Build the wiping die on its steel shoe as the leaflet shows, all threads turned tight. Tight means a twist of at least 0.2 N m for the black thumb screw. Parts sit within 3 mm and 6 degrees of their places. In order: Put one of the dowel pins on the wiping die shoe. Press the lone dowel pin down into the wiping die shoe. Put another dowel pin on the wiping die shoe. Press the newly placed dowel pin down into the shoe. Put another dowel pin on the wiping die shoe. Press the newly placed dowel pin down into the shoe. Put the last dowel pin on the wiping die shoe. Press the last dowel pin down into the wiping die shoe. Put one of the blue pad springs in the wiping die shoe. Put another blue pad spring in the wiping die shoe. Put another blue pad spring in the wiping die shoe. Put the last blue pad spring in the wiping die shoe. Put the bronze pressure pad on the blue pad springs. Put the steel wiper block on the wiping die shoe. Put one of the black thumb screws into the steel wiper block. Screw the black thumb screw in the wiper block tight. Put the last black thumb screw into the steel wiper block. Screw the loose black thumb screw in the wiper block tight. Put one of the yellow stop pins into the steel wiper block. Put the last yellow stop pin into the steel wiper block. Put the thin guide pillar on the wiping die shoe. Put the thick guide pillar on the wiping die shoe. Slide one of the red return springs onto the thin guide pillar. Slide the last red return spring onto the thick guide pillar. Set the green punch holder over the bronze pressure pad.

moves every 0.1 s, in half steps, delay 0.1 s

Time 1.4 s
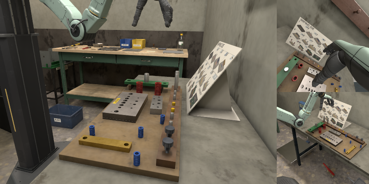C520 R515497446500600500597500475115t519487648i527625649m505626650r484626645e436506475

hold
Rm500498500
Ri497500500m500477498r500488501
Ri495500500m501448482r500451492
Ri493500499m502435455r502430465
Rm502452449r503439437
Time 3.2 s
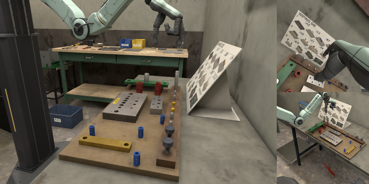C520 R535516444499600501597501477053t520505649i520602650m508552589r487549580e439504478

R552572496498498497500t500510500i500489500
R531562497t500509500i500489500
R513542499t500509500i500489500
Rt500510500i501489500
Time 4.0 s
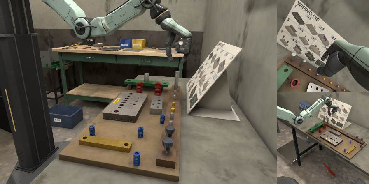C520 R545532443500600500598500478016t520530649i521578650m508552589r487549580e441504479

Rt501515496i502482495m500501498r500500497
Rt500502500i500499500m500501500r500500499
R500500500t499502501r500500501e498490501
Rt499498501i499504502m500500501r500500501e494484501
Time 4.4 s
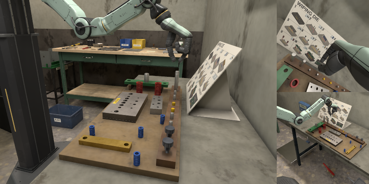C520 R545532443500600500598500478005t520538648i522569649m508553589r487549579e440504479

Ri500504501r500500501e494482501
Rt500501500i500502500e492480502
Re492476502
R500502500e492474502
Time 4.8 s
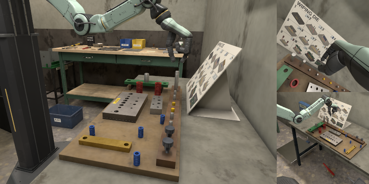C520 R545532443500600500598500478008t519536648i521575650m508553589r487548580e439499480

Re492472502
Re492470502
Re492468502
Re492468502
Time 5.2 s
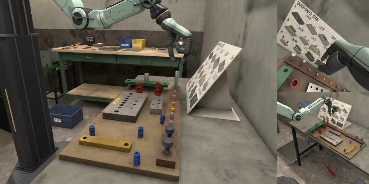C520 R545532443500600500598500478009t519537649i521575650m508553589r487548580e438491481

Re492468502
Re494468501
Re494466501
R500498500e497468502
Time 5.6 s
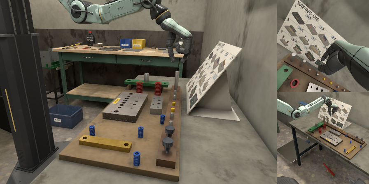C520 R545532443500600500598500478009t519537649i521575650m508553589r487549580e437485481

Re497474502
Re498482501
Re498486501
R500498500
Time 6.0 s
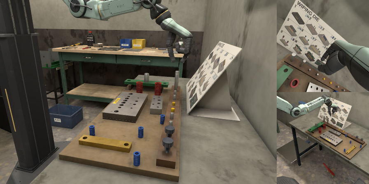C520 R545532443500600500598500478009t519537649i521575650m508553589r487548580e436479481

hold
hold
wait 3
R499498503 B500500499
R500498504 B500500498
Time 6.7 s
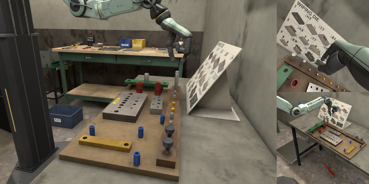C520 R545532443500600500598500478009t519537649i521575650m508553589r487548580e436479481

R502500503 B500500497
R503500505 B500500496
R503500508500498500500 B500500494
R504500510 B500500493
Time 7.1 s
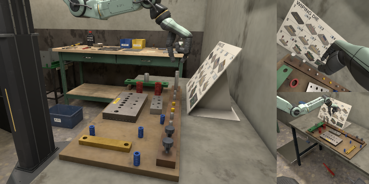C520 R545532443500600500597500477009t519537649i521575650m508553589r487548580e436479481

R504500514500498500500 B500500493
R506498517500498500500 B500500492
R509498521500496500500 B500500491
R510498522 B500500489
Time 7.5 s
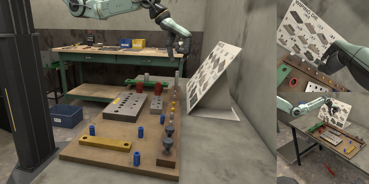C520 R544532441500600500597500477009t519537649i521575650m508553589r487548580e436479480

R509500525500496500500 B500500489
R509500528502496499500 B500500488
R512500531502496499500 B500500487
R513500532500496500500 B500500486
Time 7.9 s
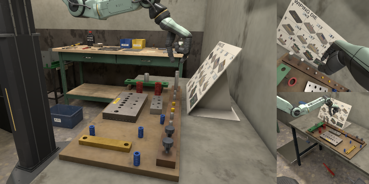C520 R544532440500600500597500476009t519537649i521575650m508553589r487548580e435479480

R513500535500494500500 B500500485
R514500539500494500500 B500500484
R516500541500494500500 B500500484
R516500541500494500500 B500500483
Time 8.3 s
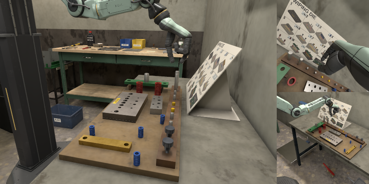C520 R543532439500600500597500476009t519537649i521575650m508553589r487548580e435479479

R518498545500492500500 B500500482
R518498547500492500500 B500500481
R518500550500494500500 B500500481
R519500550500494500500 B500500480
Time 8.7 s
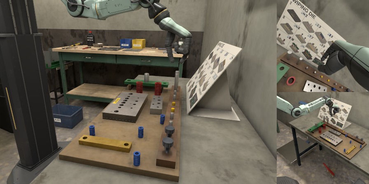C520 R543532438500600500597500476009t519537649i521575650m508553589r487548580e435479478

R520500552500492500500 B500500479
R520500555501492499500 B500500479
R521500557503492500500 B500500479
R522500557500490500500 B500500478
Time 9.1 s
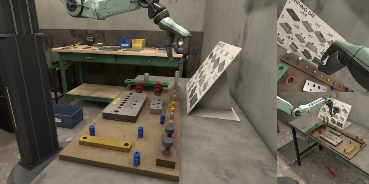C520 R543532438500600500597500475009t519537649i521575650m508553589r487548580e434479477

R523500559500490500500 B500500477
R521500559500492500500 B500500477
R524498560500492500500 B500500477
R525500562500490500500 B500500476
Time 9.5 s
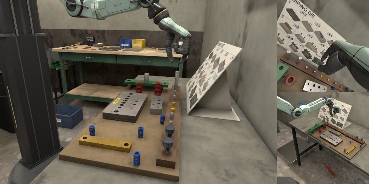C520 R542532437500600500597500475009t519537649i521575650m508553589r487548580e434479476

R525500563500490500500 B500500476
R525500564500490500500 B500500476
R525498565501490498500 B500500476
R526500565503490500500 B500500475
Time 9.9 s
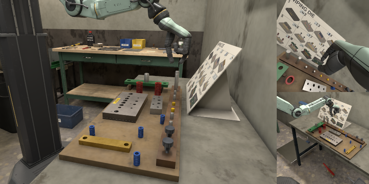C520 R542532437500600499597500475009t519537649i521575650m508553589r487548580e433478475

R524500565502490501500 B500500475
R525498566500490500500 B500500475
R526500568500490500500 B500500476
R527500569500490500500 B500500475
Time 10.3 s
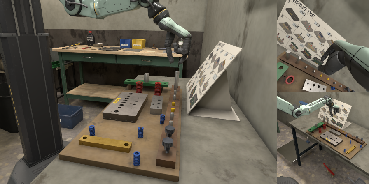C520 R542532437500600500597500475009t519537649i521575650m508553589r487548580e433478474

R527498566501490498500 B500500475
R526498566501490498500 B500500476
R524500567500490500500 B500500476
R526500566500490500500 B500500476
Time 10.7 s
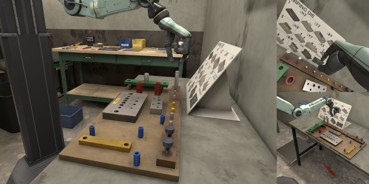C520 R542532437500600500597500475009t519537649i521575650m508553589r487548580e433478474

R525500565500490500500 B500500476
R525500566500490500500 B500500477
R525500565500490500500 B500500477
R524500563501492498500 B500500478
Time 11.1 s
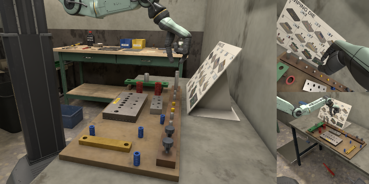C520 R542532438500600499597500475009t519537649i521575650m508553589r487548580e433477474

R523500562503492499500 B500500478
R523500561502490501500 B500500478
R522500558500490500500 B500500478
R523500560500492500500 B500500479
